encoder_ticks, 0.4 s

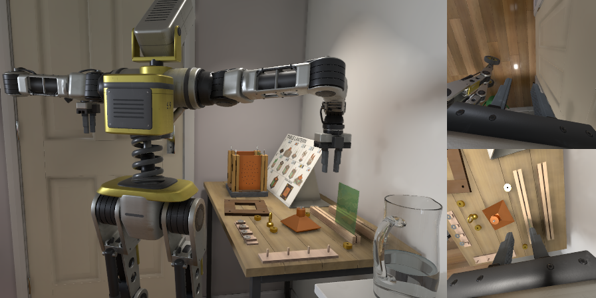R joints 75 113 -90 108 -89 75 -30, 231 -548 985, 0 0 -100, 43 -91 0, 31. L joints 81 100 -75 117 -86 95 114, 297 455 1071, 0 0 -100, 99 13 0, 39. Torso joints 489. Base. Camera -884 -468 1199, 96 26 -14, 26 -97 2
2901,3334,1025,3278,1041,2902,1704,31,2972,3191,1196,3377,1073,3127,3350,39,489,0,0,2048

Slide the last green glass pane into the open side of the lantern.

2907,3417,974,3218,1066,2867,1546,31,2972,3190,1196,3376,1073,3128,3350,39,488,0,0,2048
